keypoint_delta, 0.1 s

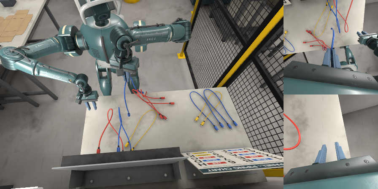R -333 804 364, 2 94 -34, -100 0 -6, 28. L -82 526 386, -2 100 -6, -95 0 30, 5. Base. Camera 887, -2 87 49, 100 2 0

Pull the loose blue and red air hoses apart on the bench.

L500500500504499499495499501 B500500500
